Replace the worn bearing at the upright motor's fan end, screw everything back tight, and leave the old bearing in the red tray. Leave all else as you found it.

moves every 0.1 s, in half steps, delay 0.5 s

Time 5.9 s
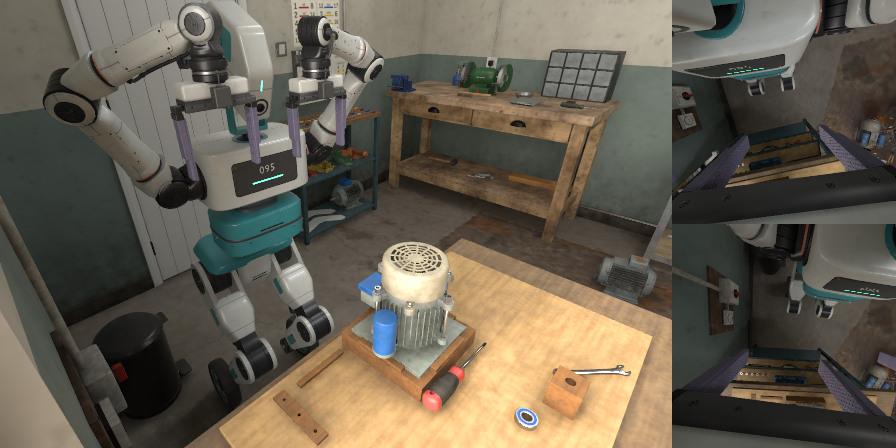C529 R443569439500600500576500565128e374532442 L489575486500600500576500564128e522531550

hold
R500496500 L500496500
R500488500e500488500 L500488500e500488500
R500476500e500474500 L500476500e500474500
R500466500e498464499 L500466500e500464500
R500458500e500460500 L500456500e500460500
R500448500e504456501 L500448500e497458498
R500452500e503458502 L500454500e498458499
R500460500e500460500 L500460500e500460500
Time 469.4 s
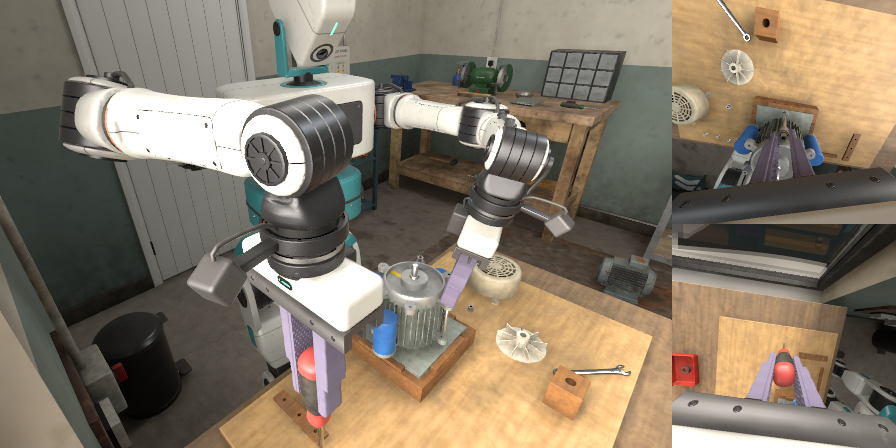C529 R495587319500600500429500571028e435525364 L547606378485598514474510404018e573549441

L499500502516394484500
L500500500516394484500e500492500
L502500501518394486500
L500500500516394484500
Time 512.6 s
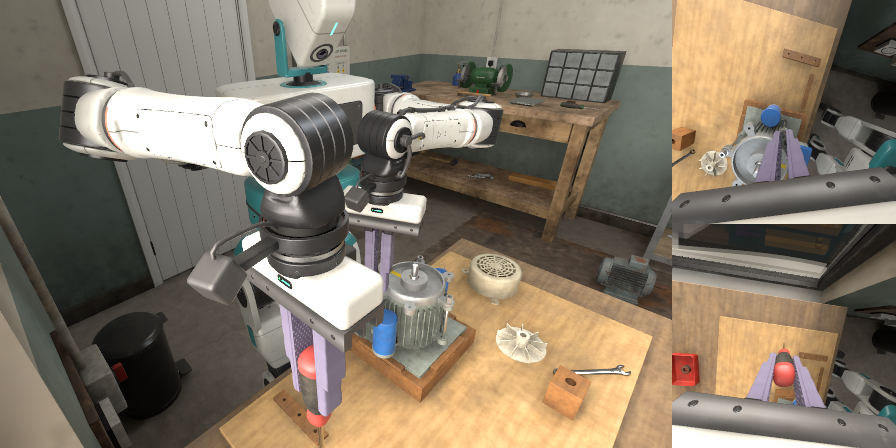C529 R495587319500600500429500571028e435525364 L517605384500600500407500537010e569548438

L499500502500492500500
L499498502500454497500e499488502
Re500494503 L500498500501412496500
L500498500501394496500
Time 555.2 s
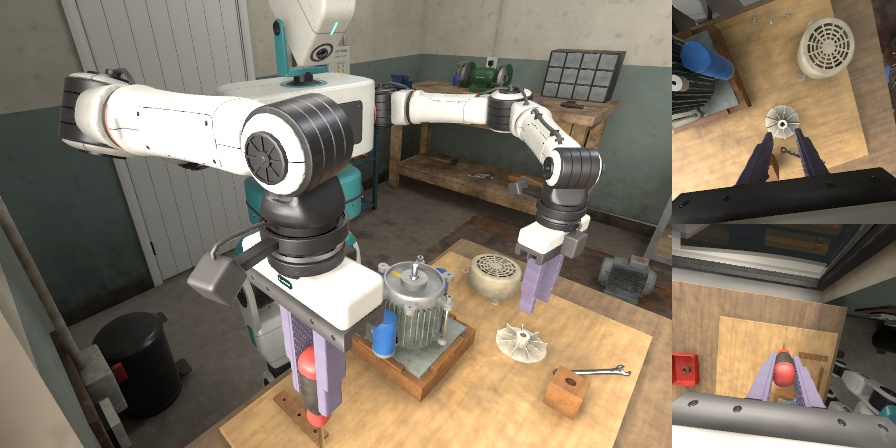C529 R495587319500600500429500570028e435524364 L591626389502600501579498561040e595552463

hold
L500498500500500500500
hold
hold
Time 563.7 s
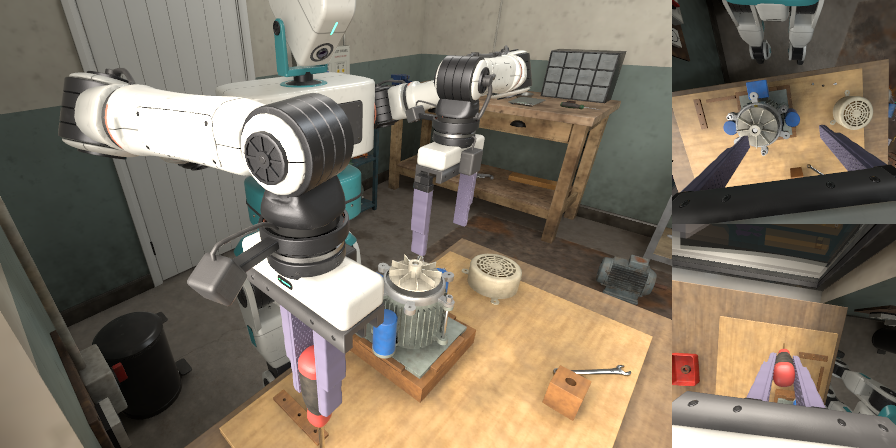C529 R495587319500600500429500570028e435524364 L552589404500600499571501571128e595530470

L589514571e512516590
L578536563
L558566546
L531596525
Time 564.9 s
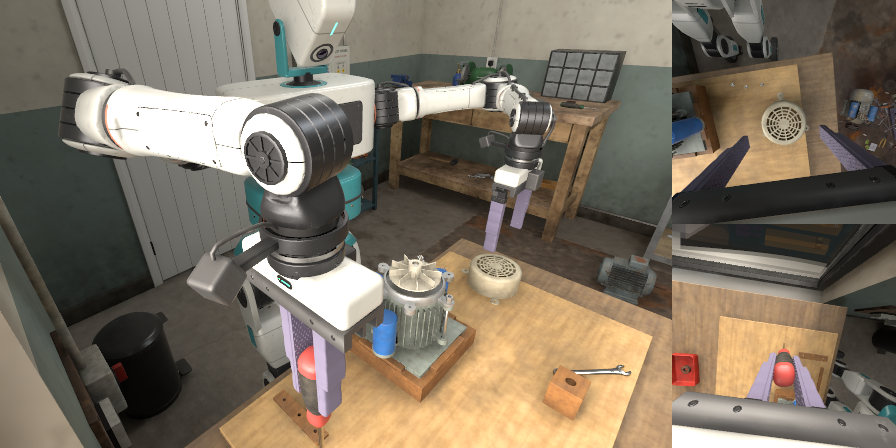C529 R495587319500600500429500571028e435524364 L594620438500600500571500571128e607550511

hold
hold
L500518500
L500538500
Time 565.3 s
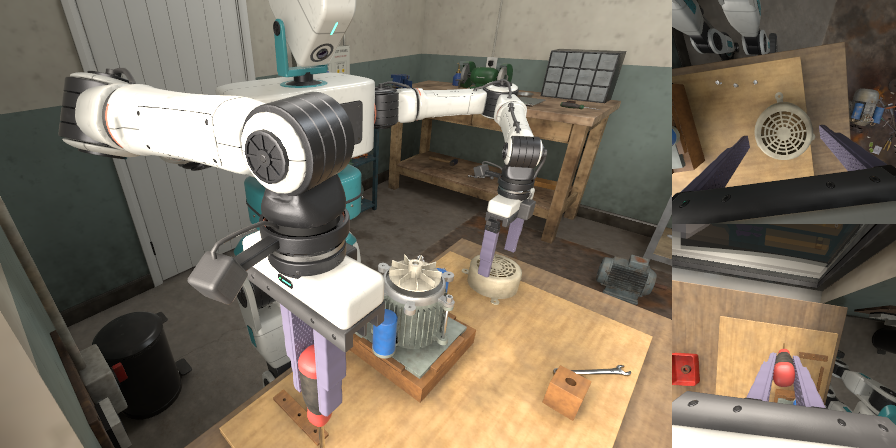C529 R495587319500600500429500570028e435524364 L594630437500600500571500571128e607552511

L502544501
L502542501
L500532500
L500522500
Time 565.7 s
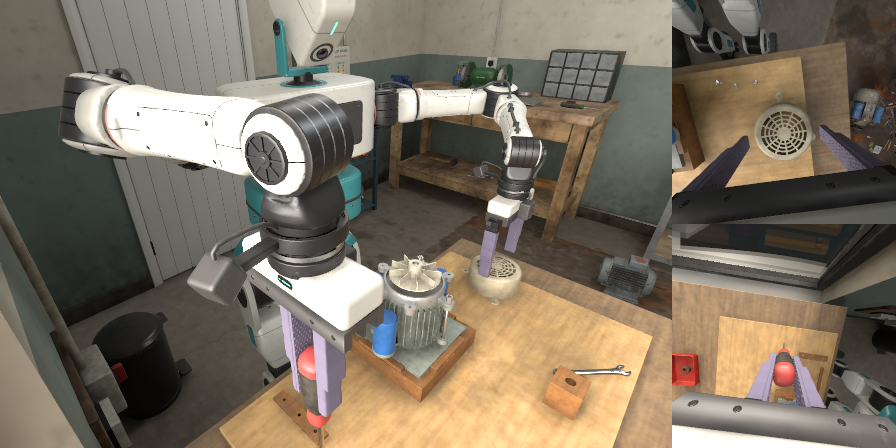C529 R495587319500600500429500571028e435524364 L594632438500600500571500571128e607552511

hold
L500502500
L500500500500500500496
hold
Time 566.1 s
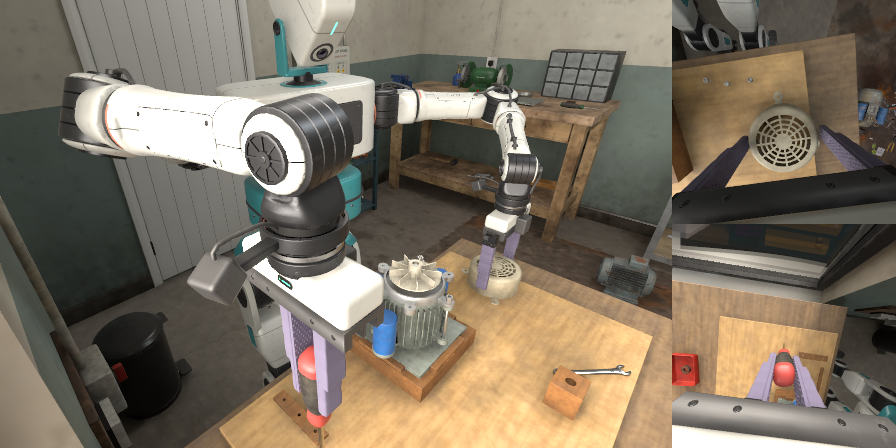C529 R495587319500600500429500571028e435524364 L594641438500600500571500571128e607555509

hold
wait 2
L500500500500500500496
hold
L500500500500500500496
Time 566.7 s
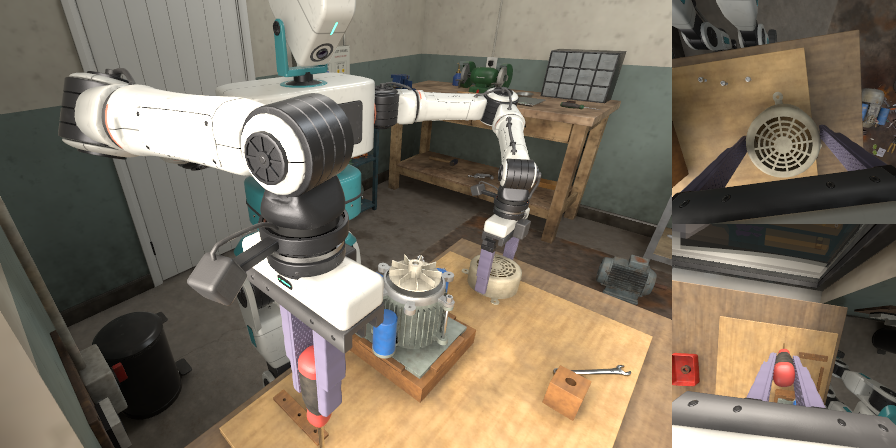C529 R495587319500600500429500571028e435524364 L594642438500600500571500571128e607556509

hold
hold
hold
L500500500500500500496
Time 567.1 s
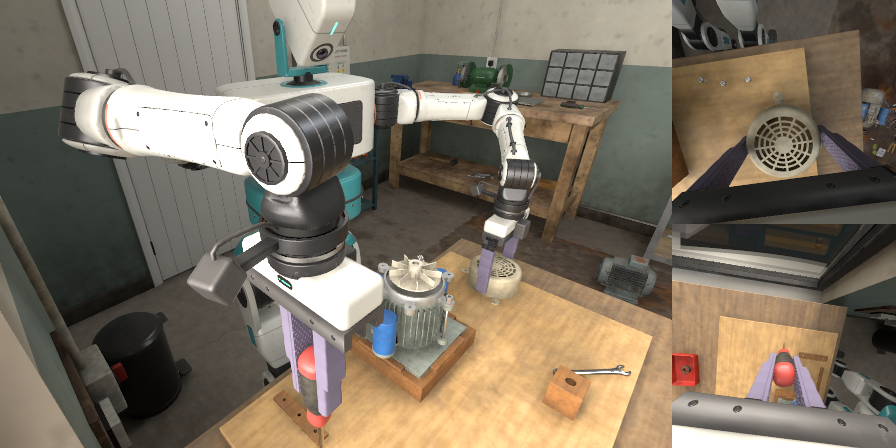C529 R495587319500600500429500571028e435524364 L594642438500600500571500571119e607556509

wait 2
L500486500
L500468500
L498440499
L498414499
L501394498e499462509
L500384500e498458503
L500380500e497462500
L500380500e496462495
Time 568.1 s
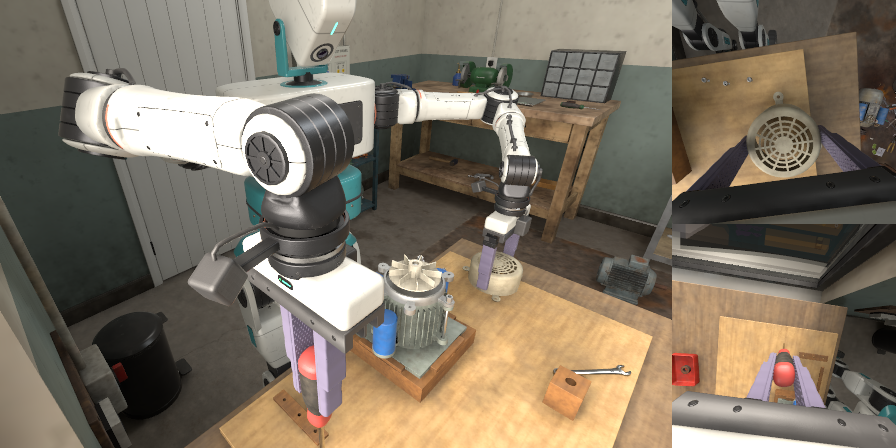C529 R495587319500600500429500571028e435524364 L594637438500600500571500571119e607554510

L497380498
L490384493
L470404476
L447428457
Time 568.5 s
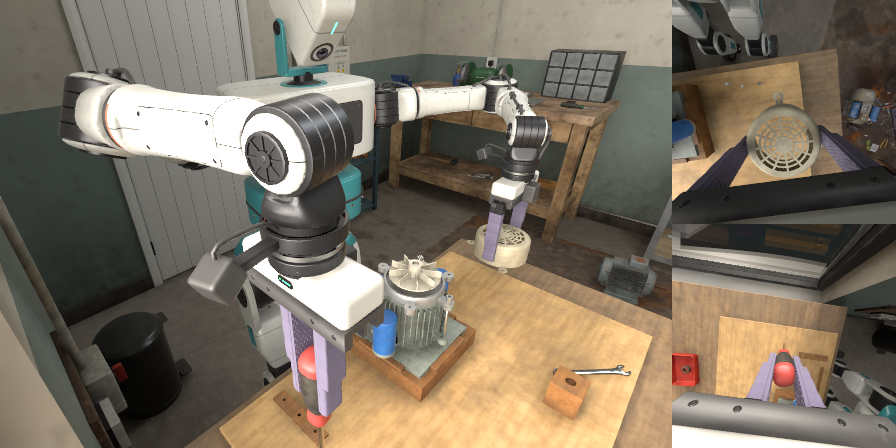C529 R495587319500600500429500571028e435524364 L594613438500600500571500571119e607546512

L425460440e487460422
L412484427e482468411
L407496424e476474409
L406500426e469476409
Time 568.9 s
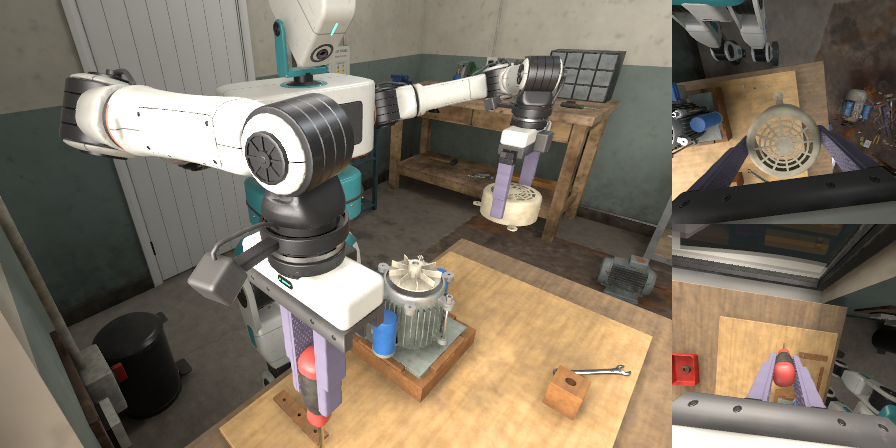C529 R495587319500600500429500571028e435524364 L592587436500600500571500571119e605537506

L407500424e462478409
L407500424
L406500426
L407500427
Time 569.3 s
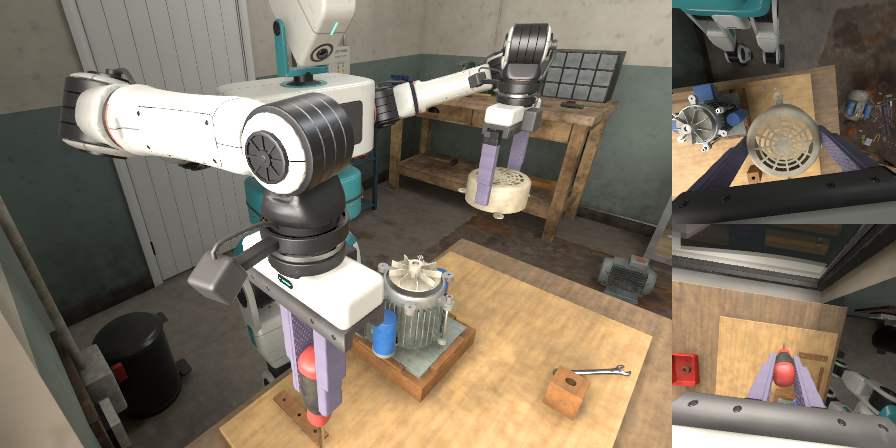C529 R495587319500600500429500571028e435524364 L575580422500600501571499571119e601530487

L414504431
L425514440e442496437
L453538459
L481558482
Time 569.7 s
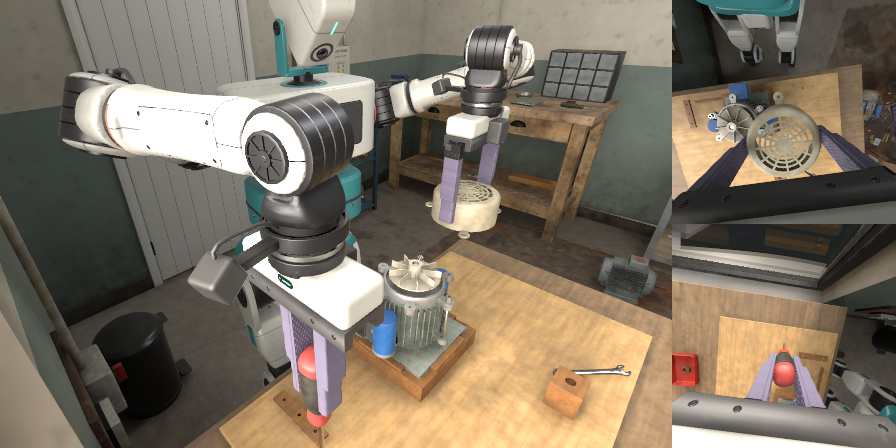C529 R495587319500600500429500571028e435524364 L554580406500600501570499571119e591526466

L498564496
L503558500
L502550501
L500542500
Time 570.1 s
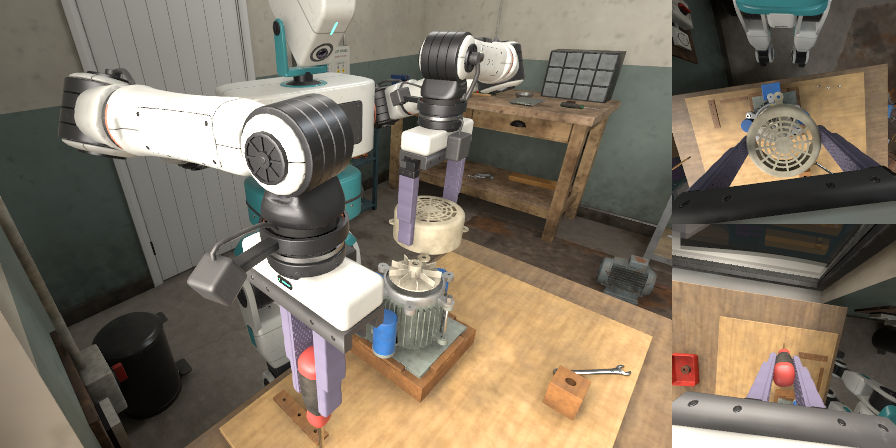C529 R495587319500600500429500571028e435524364 L536583392500600501571499571119e578526451

L500530500
L500520500
L500512503
hold
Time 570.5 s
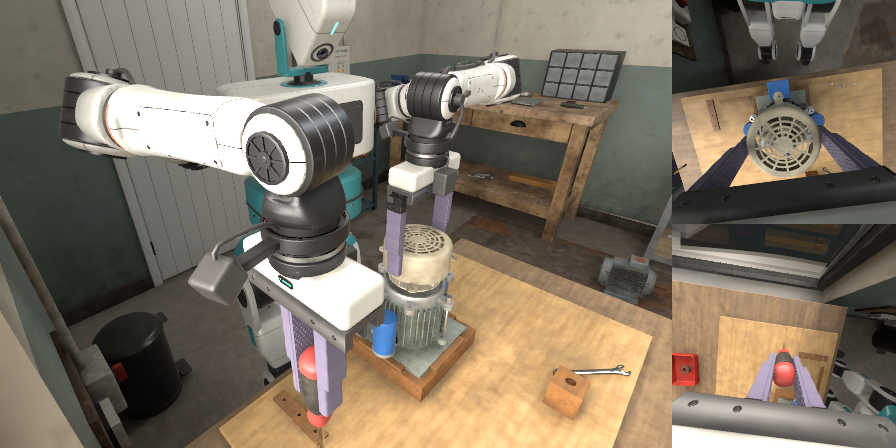C529 R495587319500600500429500570028e435524364 L535596391500600500571500571119e580532450

L500500500
hold
L500502500500500500510
hold
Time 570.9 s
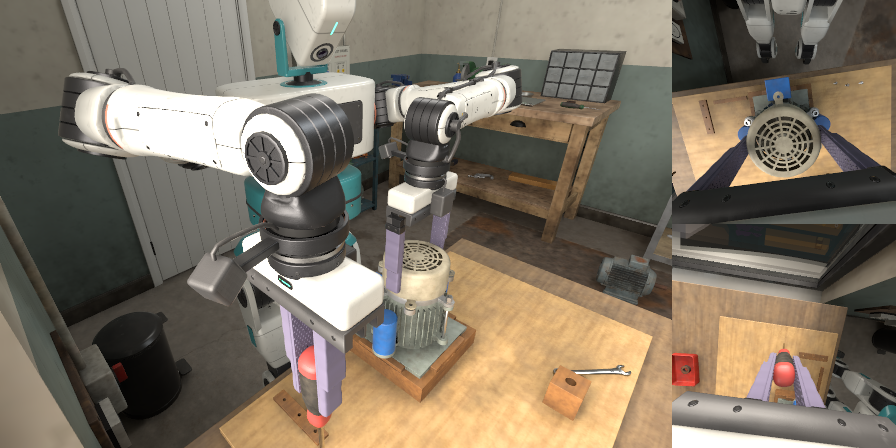C529 R495587319500600500429500571028e435524364 L535603391500600500571500571119e581535450

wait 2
L500500500
hold
L500496500e499492502
L500488500e498486503
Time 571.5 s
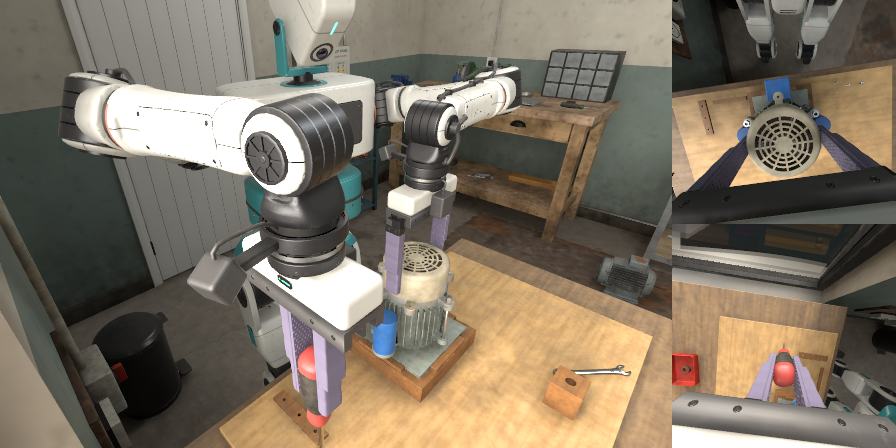C529 R495587319500600500429500571028e435524364 L535603391500600500571500571121e581535450

L500474500
L500458500
L500444500500500500460
L500442503500506500460
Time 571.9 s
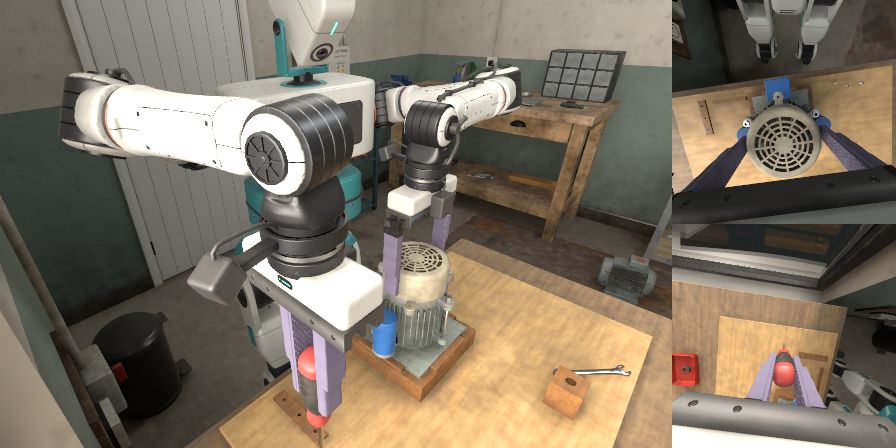C529 R495587319500600500429500571028e435524364 L535603391500600500571500571128e581535450

L504446512500514500460
L514466539500520500460
L524486566500524500460
L531498591500528500460e556500567
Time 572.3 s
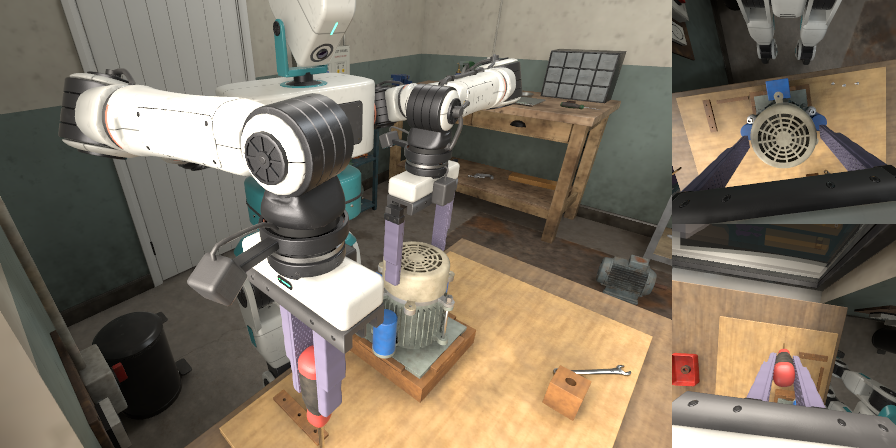C529 R495587319500600500429500571028e435524364 L535594391500600500571500571128e580530451

L536500604500530500462e560502582
L537500610503532500500e556508587
L537506610503534500500e550514589
L533526599503536500500
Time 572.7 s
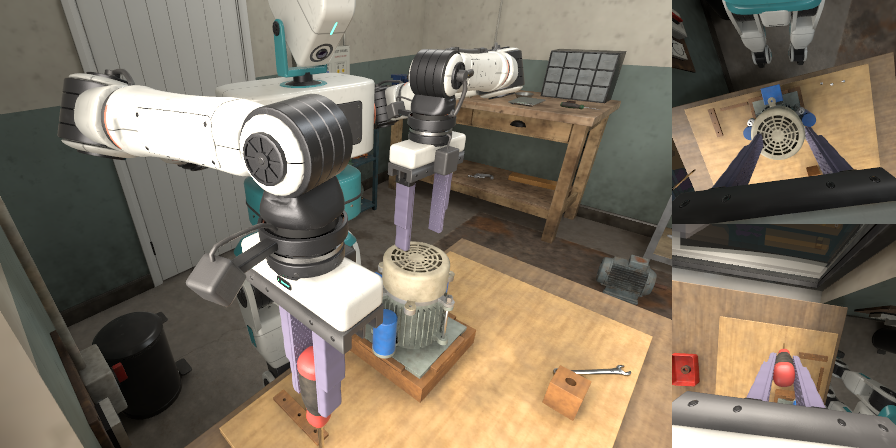C529 R495587319500600500429500571028e435524364 L538586399500600500580500560057e585528457

L529550584503538500500
L518580554503538500500
L509602526503538500500
L503612510503536500500
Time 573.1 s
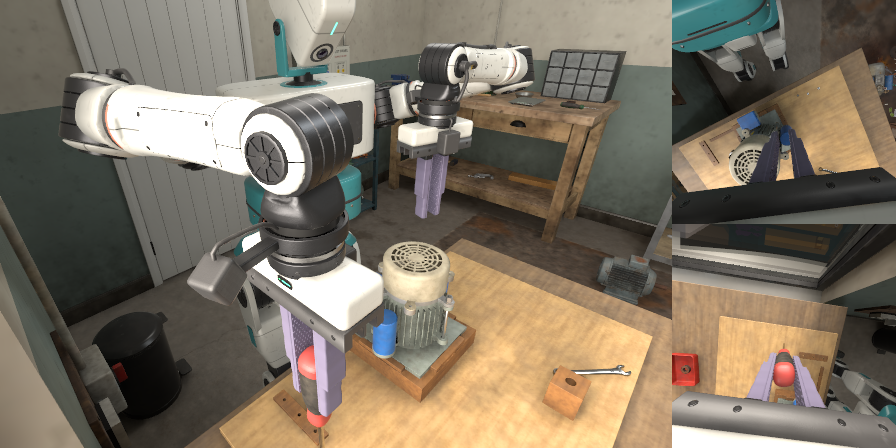C529 R495587319500600500429500570028e435524364 L546586422500600499592500539019e598529476

L500614503500532500500e505552496
L500616500500532500500
L500612500500532500500
L500596500500528500500
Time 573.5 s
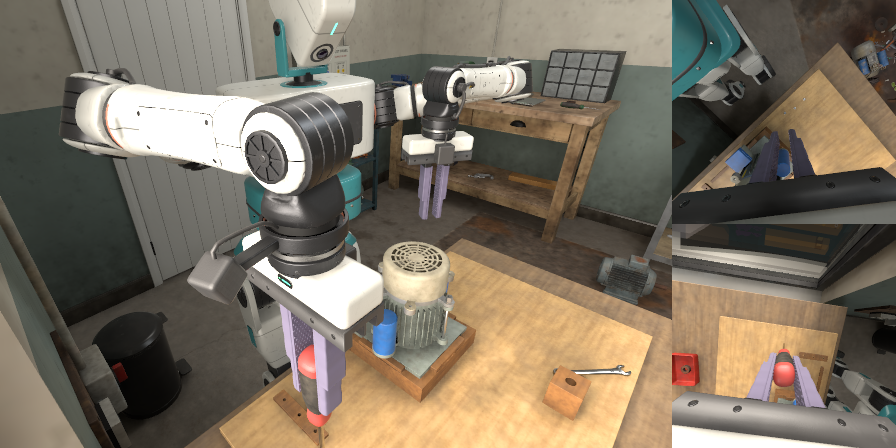C529 R495587319500600500429500571028e435524364 L550603435500600500599500510019e604540487

L500574500500522500500
L500542500
L500512500497502500500
hold
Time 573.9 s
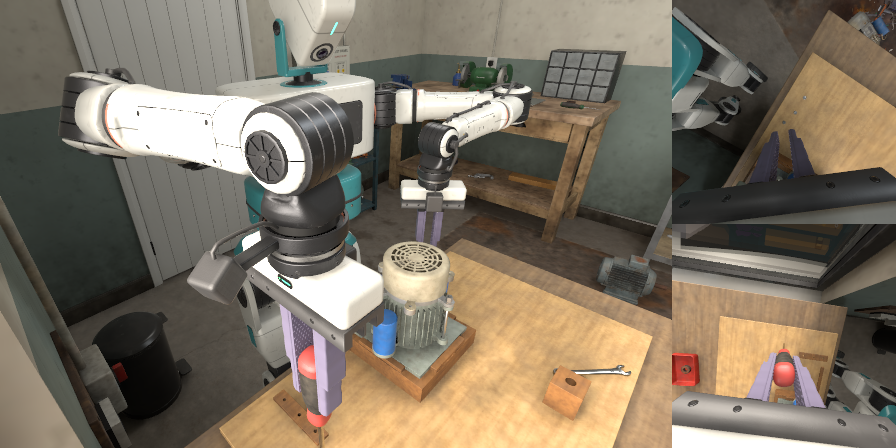C529 R495587319500600500429500570028e435524364 L550629435500600501599500485019e605553486

L500498500500500500500
hold
hold
hold
